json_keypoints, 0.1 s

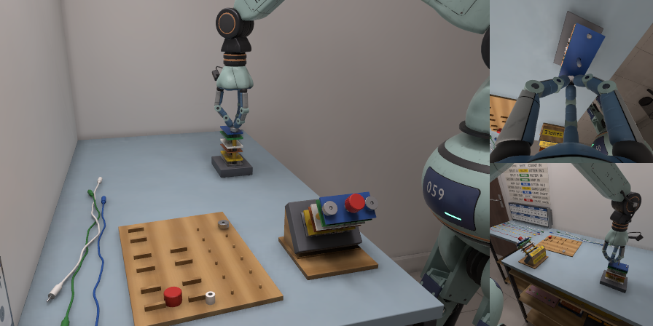R 424 -431 147, 1 0 -100, -99 16 -1, 7, tips 0 -12 146, 11 6 146, -10 5 146. Base. Camera 708 654 405, -26 -91 -32, -96 28 0
{"arm": {"points": [423.0, -430.8, 267.4, 437.2, -433.5, 147.5, 410.3, -429.1, 147.3], "thumb": [0.0, -11.9, 146.3], "index": [10.5, 6.2, 146.2], "middle": [-9.9, 4.6, 146.3]}, "base": [0.0, 0.0, 0.000]}

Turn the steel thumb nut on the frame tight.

{"arm": {"points": [423.9, -429.9, 264.4, 439.7, -439.6, 144.5, 409.2, -421.5, 144.3], "thumb": [0.0, -11.8, 146.8], "index": [10.1, 6.0, 147.0], "middle": [-22.6, 6.2, 151.0]}, "base": [0.1, 0.0, 0.000]}
